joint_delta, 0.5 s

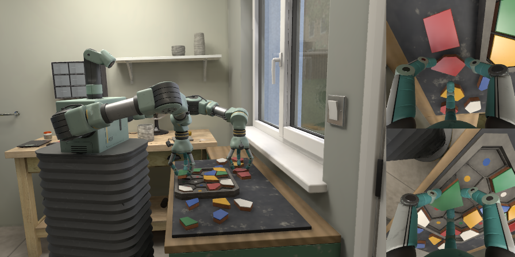R joints 105 0 -110 106 -103 79 -131, 382 72 72, 0 0 -100, 87 49 0, 44, tips 0 -29 147, 26 15 146, -27 15 146. L joints 94 30 -108 64 -108 93 -138, 621 255 50, 0 0 -100, -79 -61 0, 63, tips 0 40 147, 34 -20 147, -34 -20 147. Torso joints 332. Base. Camera 677 -1081 456, -20 97 -16, 98 20 -4

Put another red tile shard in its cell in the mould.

R498501494504498494469485t500511496i488493496m512491495 L500499500502500500503499t500500500i500500500m500500500 B500500500
